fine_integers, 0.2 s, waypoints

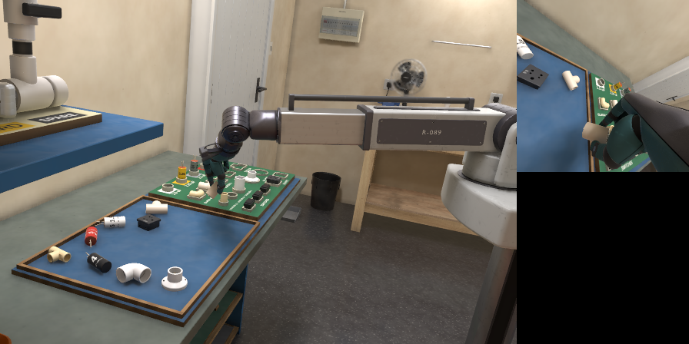R 751 -48 924, -16 -11 -98, 60 -80 -1, 6, tips 15 28 122, 15 65 123, 7 32 70, -8 29 65, -17 31 57. Base. Camera 622 1097 1337, 1 -95 -30, -99 -5 11
75101,-4790,92363,29127,9790,-2896,607,1478,2770,12209,1539,6541,12266,700,3214,7032,-762,2867,6462,-1689,3116,5678,0,0,0

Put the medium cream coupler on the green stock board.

74002,-10813,92217,27582,9918,-6128,0,1598,4083,11812,1720,5379,12068,693,3206,7010,-769,2913,6279,-1648,3128,5742,20,-9,-1
